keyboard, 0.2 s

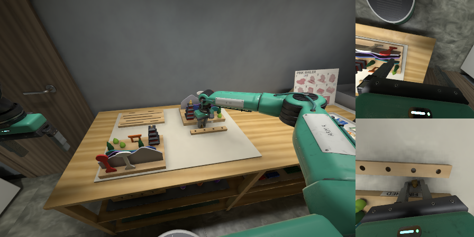R 160 533 581, 0 100 -1, -93 0 -38, 30. L -419 313 228, 0 100 0, -99 0 -16, 110. Base. Head -9 39. Camera 568, 0 63 77, 100 0 0

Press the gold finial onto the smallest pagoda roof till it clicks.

R> f5
